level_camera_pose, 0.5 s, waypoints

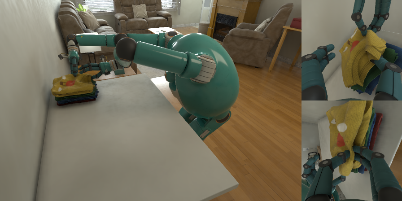R -446 459 949, 16 66 -73, -38 73 57, 3, tips 0 -11 145, 12 10 146, -12 10 146. L -363 433 901, -94 22 -25, 2 78 62, 84, tips 0 51 146, 12 -50 147, -12 -50 146. Base. Camera 555, 0 56 83, 100 0 0
R389615487516566427462573557003t500500500i500500500m500500500 L409608475406522475502578562084t500500500i500500500m500500500 B500500500

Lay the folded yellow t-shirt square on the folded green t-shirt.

R388614488515567427460571558029t500488500i500513500m500513500 L409608475406522475502578562085
